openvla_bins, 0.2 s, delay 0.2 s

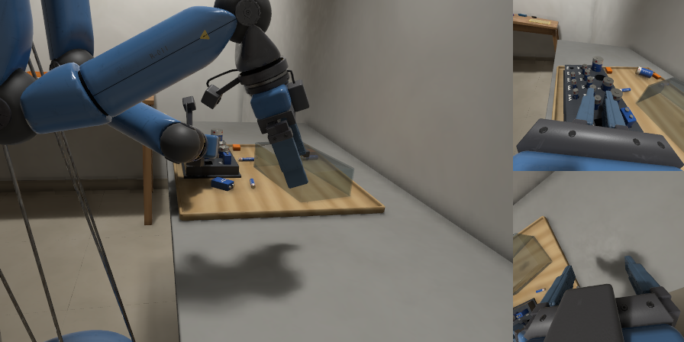R 59 -13 619, 35 86 38, -8 43 -90, 94. L -121 -60 1003, 10 -3 99, 99 10 -10, 19. Base. Camera 1121, 7 -94 -32

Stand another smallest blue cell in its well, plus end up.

128 128 128 128 128 128 255 131 117 132 112 120 104 51 128 128 128
